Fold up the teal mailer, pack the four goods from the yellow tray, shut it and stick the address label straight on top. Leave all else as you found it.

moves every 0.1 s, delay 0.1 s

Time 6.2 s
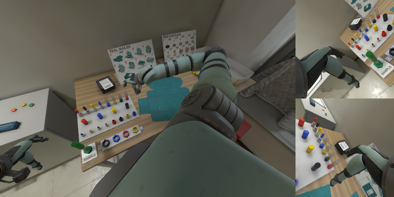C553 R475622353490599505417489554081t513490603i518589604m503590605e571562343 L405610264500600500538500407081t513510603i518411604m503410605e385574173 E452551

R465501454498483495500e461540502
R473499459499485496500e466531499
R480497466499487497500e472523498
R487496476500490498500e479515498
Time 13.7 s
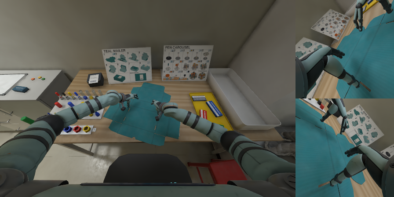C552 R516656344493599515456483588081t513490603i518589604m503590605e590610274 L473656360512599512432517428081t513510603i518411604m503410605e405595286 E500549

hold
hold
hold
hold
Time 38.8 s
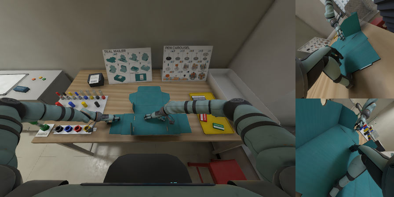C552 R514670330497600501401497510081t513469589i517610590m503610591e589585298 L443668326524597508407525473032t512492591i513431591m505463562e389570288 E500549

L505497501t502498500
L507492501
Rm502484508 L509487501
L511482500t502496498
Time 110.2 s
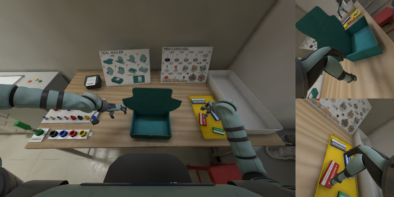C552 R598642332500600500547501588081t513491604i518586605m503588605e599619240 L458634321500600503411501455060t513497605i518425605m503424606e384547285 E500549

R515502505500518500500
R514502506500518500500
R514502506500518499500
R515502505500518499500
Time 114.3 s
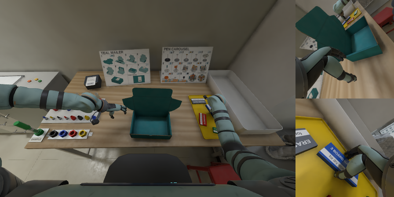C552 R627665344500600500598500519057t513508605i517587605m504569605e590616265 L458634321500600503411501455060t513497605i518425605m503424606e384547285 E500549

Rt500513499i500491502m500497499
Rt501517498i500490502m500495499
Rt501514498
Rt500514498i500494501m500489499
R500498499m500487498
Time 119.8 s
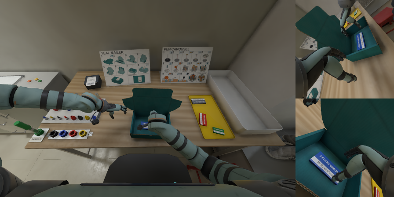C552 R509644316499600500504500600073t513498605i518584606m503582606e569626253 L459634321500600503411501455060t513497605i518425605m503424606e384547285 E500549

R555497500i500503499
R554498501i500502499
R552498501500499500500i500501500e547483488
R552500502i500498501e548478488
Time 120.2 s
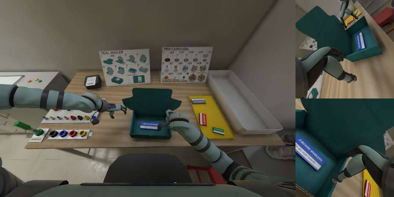C552 R534642316499600500504500600079t513494605i518588605m503584605e588623248 L458634321500600503411501455060t513497605i518425605m503424606e384547285 E500549

R551501505i500497501e543476488
R549502510
R546502516i500498500
R541502525500499499500
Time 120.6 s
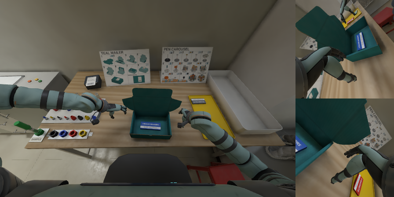C552 R554643318499600500503500600078t513494605i517585606m503584605e608612242 L458634321500600503411501455060t513497605i518425605m503424606e384547285 E500549

R537502532
R534502537
R532502539501500500500
R532502540501499500500
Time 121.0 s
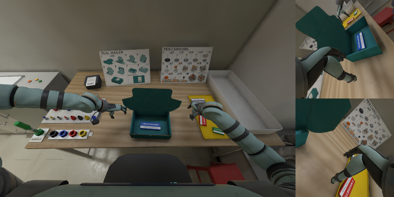C552 R574645332500600499502501600075t513494605i517580607m503584605e615604247 L458634321500600503411501455060t513497605i518425605m503424606e384548285 E500549

R532502540
R532502540
R531503540
R530507538501499500500
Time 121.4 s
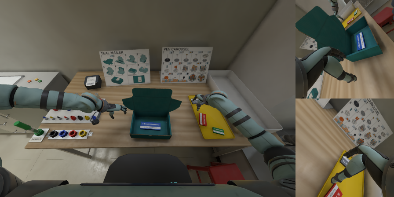C552 R589646351499600499501501600075t513494605i517580607m503584605e615599258 L458634321500600503411501455060t513497605i518425605m503424606e384548285 E500549

R530512534
R529520530
R526525524
R515516513
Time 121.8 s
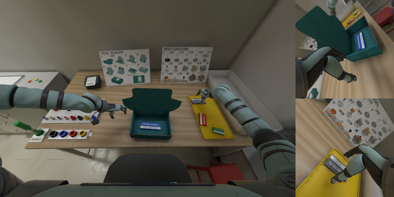C552 R601651365498600500500500600075t513494605i517580607m503584605e610596271 L458634321500600503411501455060t513497605i518425605m503424606e384548285 E500549

hold
hold
R499499498500500499500
hold
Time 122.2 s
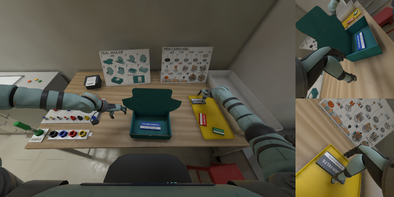C552 R607657370499600500500500600075t513494605i517580607m503584605e607596275 L458634321500600503411501455060t513497605i518425605m503424606e384548284 E500549

R499500499t500503500i500505499m500497500
R497507499t500505500i500502499m500495500
R496515498500499500500i500502499m500495500
R497518498t500504500m500495500
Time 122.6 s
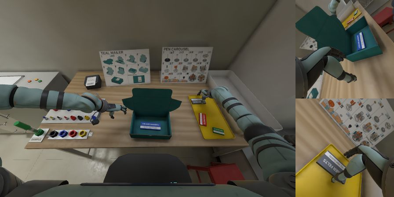C552 R607657370500600500500500600074t513496605i517582606m503583605e606597276 L458634321500600503411501455060t513497605i518425605m503424606e384548285 E500549

R499516499t500504500m500495500
R499509499t500504500m500495500
Rt500504500i501508498m500495500
Rt500504500m500495500
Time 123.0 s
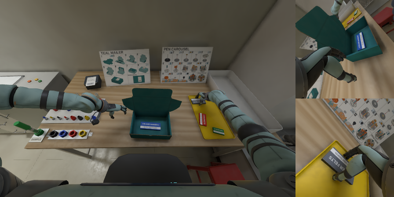C552 R606665370499600500499500600063t513502605i517579607m503576605e602598277 L458634321500600503411501455060t513497605i518425605m503424606e384548284 E500549

Rt500504500m500495500
Rt500504500m500495500
Rt500504500m500495500
Rt500504500m500495500
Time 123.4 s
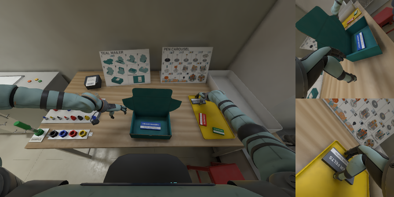C552 R606665370500600500499500600062t513505605i518587605m503572605e602599278 L458634321500600503411501455060t513497605i518425605m503424606e384548285 E500549

Rt500504500m500495500
Rt499500500m500500501
Rt500506500i499496501m500499500
Rt500513499i499491502m500497499
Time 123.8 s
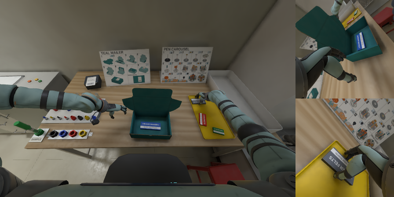C552 R606665370500600500499500600059t513506605i518587605m503569605e602599278 L458634321500600503411501455060t513497605i518425605m503424606e384548285 E500549

Rt501517498i499489502m500495499
Rt501515499
Rt500515498i500494501m500490499
Rm501487498
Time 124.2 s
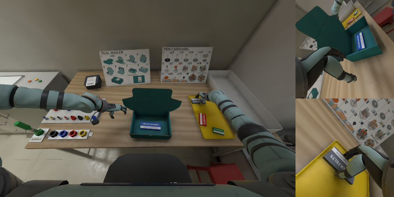C552 R606665370500600500499500600051t514511604i517578607m503571605e602598278 L458634321500600503411501455060t513497605i518425605m503424606e384548285 E500549

hold
hold
R500489498
R499478496
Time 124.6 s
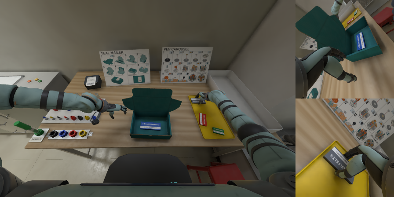C552 R606665370500600500499499600049t514512604i517577607m503571605e602599278 L458634321500600503411501455060t513497605i518425605m503424606e384548285 E500549

R491468488t499512498i500497500
R483464478
R477467470
R473474466500501500500
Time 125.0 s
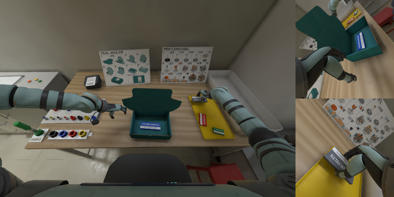C552 R602653365500600500499500600047t514512604i517573608m504571605e610597269 L458634321500600503411501455060t513497605i518425605m503424606e383547284 E500549

R470484463
R468491461
R466494460499501501500t498514498
R466496458
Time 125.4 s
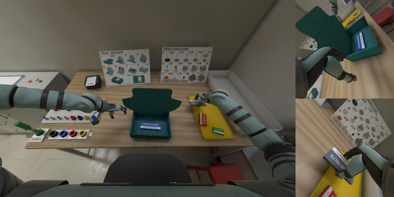C552 R589646350500600501500499600047t514512604i517573607m504570605e616599257 L458634321500600503411501455060t513497605i518425605m503424606e384548285 E500549

R466496458
R466495458
R465495460
R463496463500501500500
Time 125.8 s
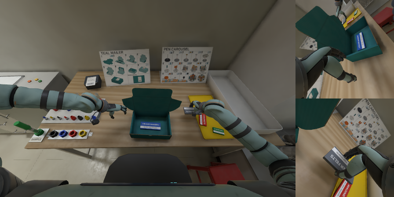C552 R574644332500600500501500600047t513512604i517573607m504571605e616604247 L458634321500600503411501455060t513497605i518425605m503424606e384547285 E500549

R460497469
R457496477
R452496485499500501500
R449496491
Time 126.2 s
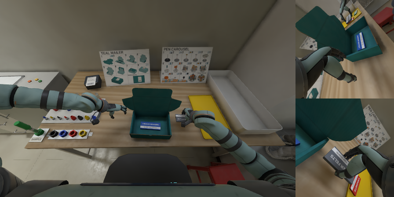C552 R559643320500600501502499600047t513512604i517573607m504571605e608612243 L458634321500600503411501455060t513497605i518425605m503424606e384547285 E500549

R448497494
R448497496500501500500e455519516
R448498497e455515516
R449500498e454511514
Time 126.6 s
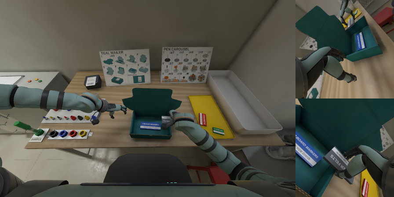C552 R534642316500600500503500600047t513512604i517573607m504571605e589622249 L458634321500600503411501455060t513497605i518425605m503424606e384547285 E500549

R449501499e455507513
R452504499e460503512
R468518499e482500508
R487532500e503498505
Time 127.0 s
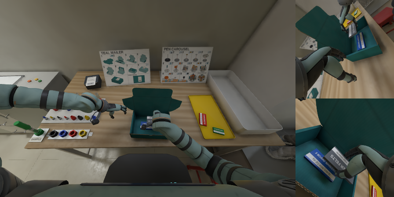C552 R511643316500600500504500600047t513512604i517573607m504571605e569626255 L459634321500600503411501455060t513497605i518425605m503424606e384547285 E500549

R497532500e509498503
R500525499e508498502
R502519499e506498502
R501514499e504499501
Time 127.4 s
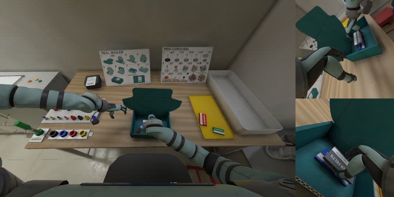C552 R506657316500600500504500600047t513512604i517573607m504571605e570625256 L459634321500600503411501455060t513497605i518425605m503424606e384547285 E500549

R501507499e502500501
Re501500501
R501499499
hold
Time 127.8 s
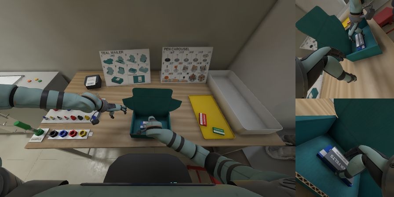C552 R507661316500600500504500600047t513512604i517573607m504571605e572625256 L459634321500600503411501455060t513497605i518425605m503424606e384547285 E500549

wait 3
R502498499
hold
hold
R501499499
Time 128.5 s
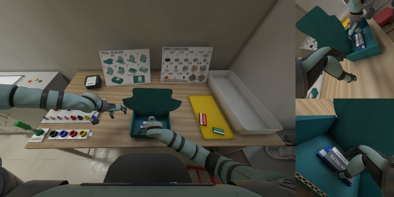C552 R507661316500600500504500600047t513512604i517573607m504571605e572625256 L459634321500600503411501455060t513497605i518425605m503424606e384547285 E500549

hold
Rt500507499m500493499
R501498499t499500500i500499500m500499500
R501497499t500499500i500501500m500501500
R501496499t500499500i500502500m500502500
R500490499t500499500i500503500m500502500
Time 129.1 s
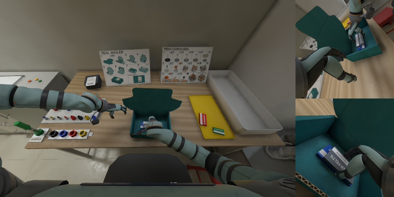C552 R507661316500600500504500600050t513510604i517573607m503572605e572625256 L459634321500600503411501455060t513497605i518425605m503424606e384547285 E500549

R500478499t500498500i500503500m500502500
R501467499t500487500i500508499m500510500
R501460499i500510498e487501501
R512466499i500509498e498500499
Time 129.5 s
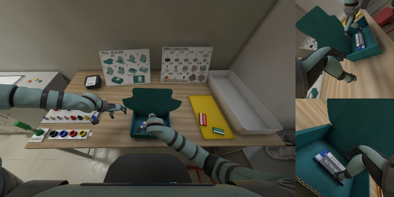C552 R507652316499600500503500600059t513506605i517578607m503576606e569625255 L459634321500600503411501455060t513497605i518425605m503424606e384547285 E500549

R533481499i500506498e520499493
R548493499e537497489
R552496499i500501500e542494489
R551497499500498500500i501501500e547489490
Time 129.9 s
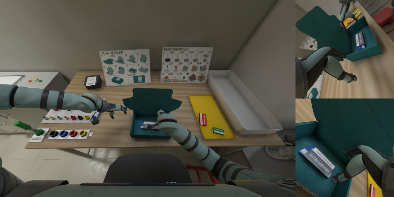C552 R522642316499600500503500600075t513496604i517585606m503583605e577625252 L459634321500600503411501455060t513497605i518425605m503424606e384547285 E500549

R549498500500492500500i501499500e554480492
R548499502500487499500i500497500e559471493
R548501503500485499500i500497500
R547502504500484500500
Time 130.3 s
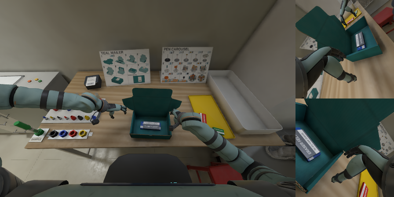C552 R544642316500600500489500599074t513496604i518583606m503583605e601616248 L458634321500600503411501455060t513497605i518425605m503424606e384547285 E500549

R545501504500483500500
R540501504500482500500
R533501504500482501500
R527501505500483501500
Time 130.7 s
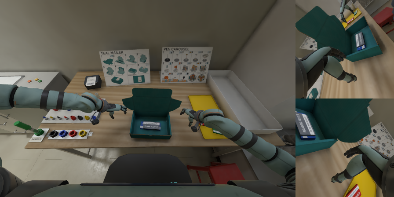C552 R562644318500600500463500593074t513496604i518582606m503583605e621598244 L458634321500600503411501455060t513497605i518425605m503424606e384547285 E500549

R522501506500483500500
R520501506500483500500
R520501505500483500500
R520501505500482500500
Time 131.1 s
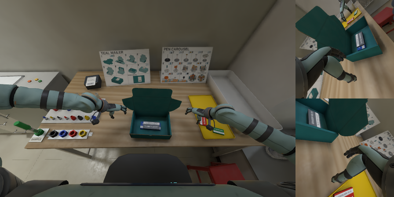C552 R572645321499600500442500582074t513496604i518582606m503583605e629584245 L458634321500600503411501455060t513497605i518425605m503424606e384547285 E500549

R520501506500482500500
R520501506500483500500
R519502505500482499500
R519502505500482499500
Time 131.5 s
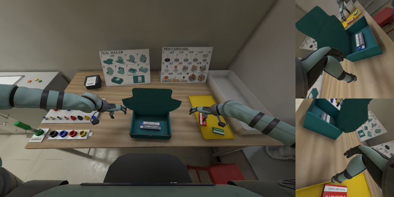C552 R582646324500600499421500561074t513496604i518582606m503583605e630578249 L458634321500600503411501455060t513497605i518425605m503424606e384547285 E500549

R519501505500482500500
R520503506501483501500
R521508505501484500500
R525515505500488499500
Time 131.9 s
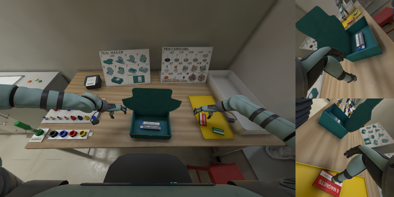C552 R591648327499600500407499538074t513496604i518582606m503583605e628581252 L458634321500600503411501455060t513497605i518425605m503424606e384547285 E500549

R528523506
R522520504
R510509501500500499500
hold
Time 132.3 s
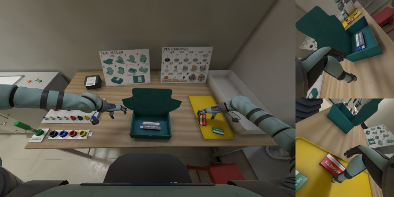C552 R601657329499600500405499530074t513496604i518582606m503583605e624587257 L458634321500600503411501455060t513497605i518425605m503424606e383547284 E500549

hold
hold
hold
hold
hold
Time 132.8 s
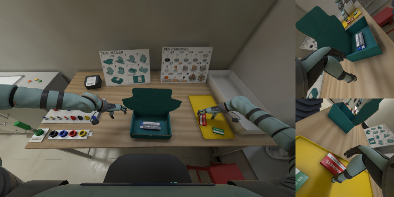C552 R602657329500600499405500530074t513496604i518582606m503583605e624587257 L458634321500600503411501455060t513497605i518425605m503424606e384547285 E500549

R499498500
hold
hold
R502502502t500504500i500498500m500498500
R504506505t500506500i500496500m500495500
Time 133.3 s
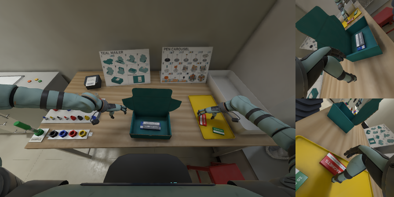C552 R602657329500600499405500530074t513496604i518582606m503583605e624587257 L458634321500600503411501455060t513497605i518425605m503424606e384547285 E500549

R505507507500499500500i500496500
R504508506i500496500m500495500
R502509503t500505500m500499500
R501510499t500501500i500499500m500498500
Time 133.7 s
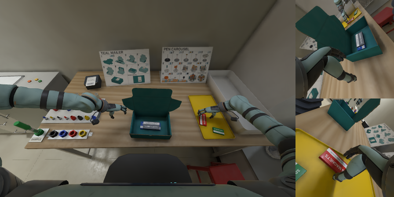C552 R604660332499600499404500529063t513502604i518578606m503578605e621590261 L458634321500600503411501455060t513497605i518425605m503424606e384547285 E500549

R502506498m500499500
R504501498t500498500
R502501499
R498504500
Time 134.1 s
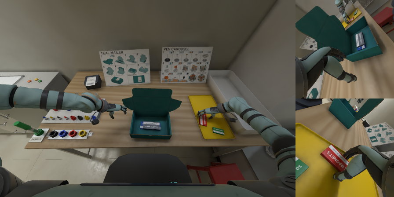C552 R605664332500600499404500529061t513503604i518577606m503576605e619591262 L458634321500600503411501455060t513497605i518425605m503424606e384547285 E500549

R497503500
hold
hold
hold
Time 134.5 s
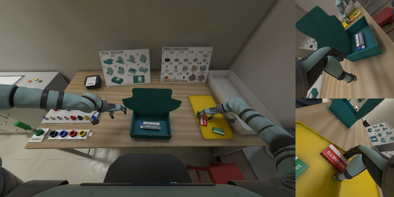C552 R604665332500600500404500529061t513503604i518577606m503575605e618592263 L458634321500600503411501455060t513497605i518425605m503424606e384547285 E500549

Rt500505500i500496500m500495500
hold
Rt500505500i500496500m500495500
Rt500505500i500496500m500495500
Rt500505500i500496500m500495500
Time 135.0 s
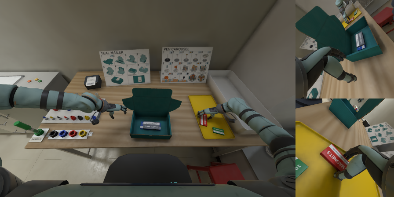C552 R604665332499600500404500529052t513507604i518572606m504572605e618592263 L458634321500600503411501455060t513497605i518425605m503424606e384547285 E500549

Rt500505500i500496500m500495500
Rt500505500i500495500m500495500
Rt500499500m500500501
Rt499500500i500500499
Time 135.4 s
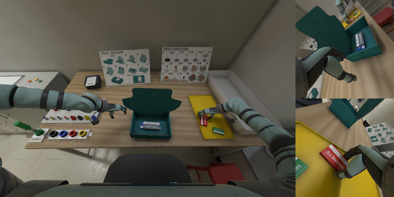C552 R604665332500600499404500529045t513510605i518569606m503568605e618592263 L458634321500600503411501455060t513497605i518425605m503424606e384547285 E500549

Rt500507500i500497500m500498500
Rt501514498i500494499m500496499
Rt501518497i500490499m500494499
hold
Rt501517498i500488499m500492499
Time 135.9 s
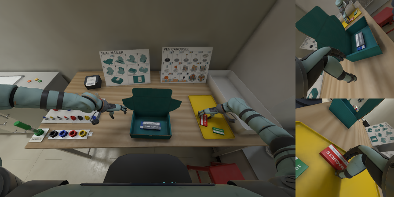C552 R604665332500600500404500529043t513512604i518568605m503568605e618592263 L458634321500600503411501455060t513497605i518425605m503424606e384547285 E500549

hold
hold
R500489498
R498477498
R488466495500499500500
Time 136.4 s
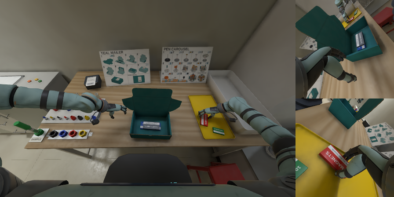C552 R604662332500600499404500529042t513512605i518567605m503566605e619591262 L458634321500600503411501455060t513497605i518425605m503424606e384547285 E500549

R476461490500497500500
R467465487500496500500
R461472485500496501500
R456482484500495501500
